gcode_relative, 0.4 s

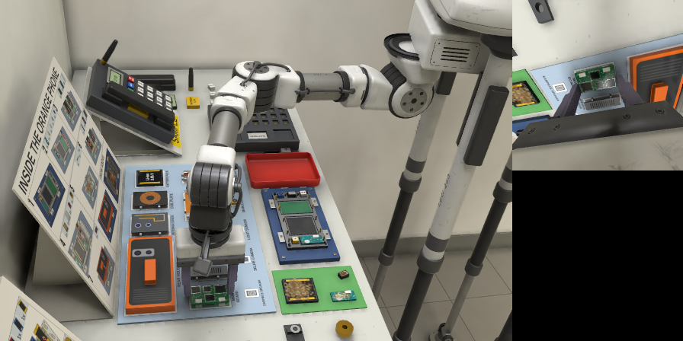R 614 488 28, 0 0 -100, 98 22 0, 65. Base. Camera 538 1168 777, 1 -81 -58, -100 -7 7

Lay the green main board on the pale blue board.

G91 G1 X-0.9 Y0.1 Z-8.1 A0.0 B0.0 C0.0 S75.0
